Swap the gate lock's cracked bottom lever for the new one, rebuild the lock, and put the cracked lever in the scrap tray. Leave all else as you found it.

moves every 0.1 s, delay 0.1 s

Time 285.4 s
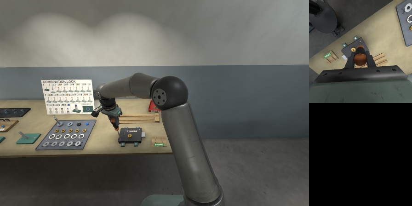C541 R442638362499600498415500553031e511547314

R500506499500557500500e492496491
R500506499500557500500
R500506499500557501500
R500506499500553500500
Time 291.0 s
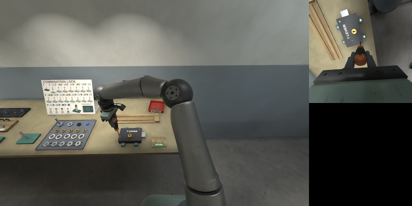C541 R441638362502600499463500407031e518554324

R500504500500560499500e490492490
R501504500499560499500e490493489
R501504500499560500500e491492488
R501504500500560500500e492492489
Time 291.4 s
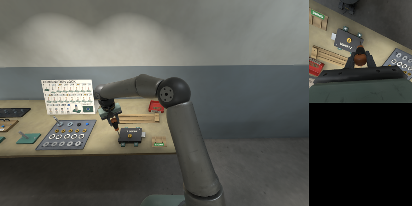C541 R442638362501600498408500460031e515551320

R501504500500560500500
R501504500499560500500
R501504499500561500500
R501504498500561500500
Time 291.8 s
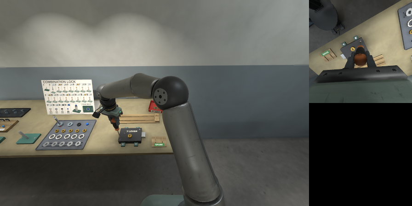C541 R442638362499600498411500546031e511548315

R501504499500560500500
R501504499499560500500e491497489
R500504499500561500500e491497489
R500504498500556500500e490497489
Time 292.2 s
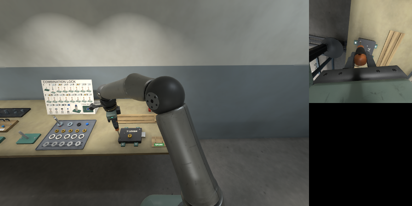C541 R443638362498600500493500600031e506544307

R500504499500535500500e493498494
R500504500500513500500
hold
hold
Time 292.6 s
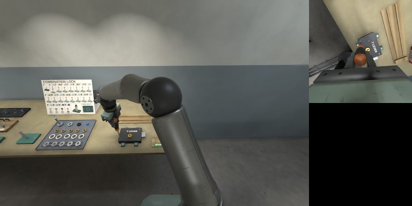C541 R442638361498600501534500594031e505543305

R500498500500498500500
R500493500500494500500
R500493500500484500500
R500497501500471500500
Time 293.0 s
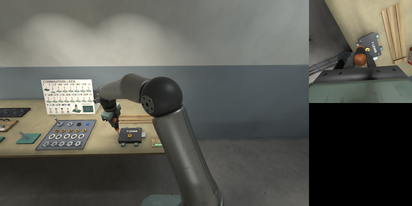C541 R443637361498600501530500596031e506543305

R500500502499457500500
R500500501499447500500
R499500501500443500500
R499500501500441500500e510507515
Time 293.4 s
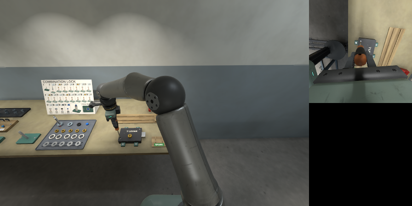C541 R443637361498600499469501595031e508544308

R499500501500441500500
R499500501499442501500
R499500500499442500500
R499500501500442500500e508509513
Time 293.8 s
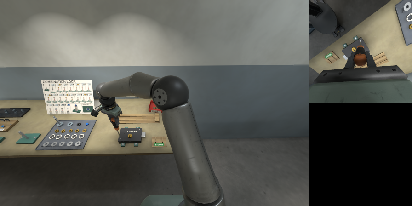C541 R442637362499600498406500535031e512547314

R499500499500441500500
R499500499500441500500
R499500499500441500500e508510513
R499500499500442500500
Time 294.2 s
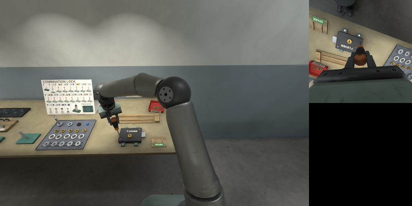C541 R442636362502600498414500449031e516551320

R500501499499442500500
R499500498499441500500
R500500499500441500500e510510513
R500500499500441500500
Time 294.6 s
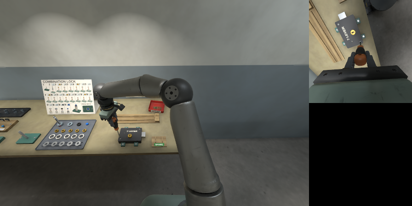C541 R441636361503600500497500400031e521556326

R501500499500442500500
R501500498500442500500e511512511
R501500499500442500500
R501501500499441500500
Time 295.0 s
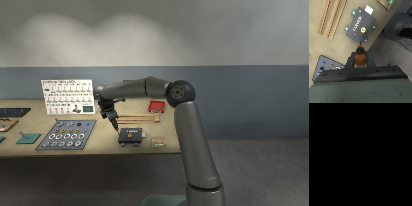C541 R442636361502600502576500435031e525561331

R501500500499441500500
R502500500500442500500e511516513
R501500500500441500500
R501500501500441500500
